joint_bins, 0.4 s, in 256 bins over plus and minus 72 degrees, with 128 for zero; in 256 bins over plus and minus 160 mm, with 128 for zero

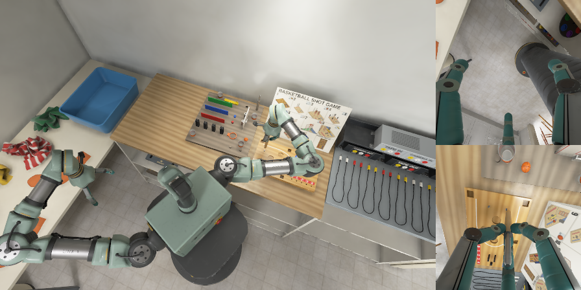R joints 95 135 -85 122 -131 123 -149, 63 -588 164, 0 0 -100, 5 -100 0, 10, tips 0 -14 146, 11 6 146, -10 6 146. L joints 120 46 -92 115 -106 123 -62, 399 213 329, 0 0 -100, 0 -100 0, 142, tips 0 82 147, 71 -41 147, -71 -41 147. Torso joints 430. Base. Camera -207 76 1277, 34 -34 -87, -71 -71 0

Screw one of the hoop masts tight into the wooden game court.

129 129 124 129 127 125 130 0 128 128 128 128 128 128 128 128 128 128 128 128 128 128 128 128 255 128 128 128 128 128 128 128 128 128 128 128 128 128
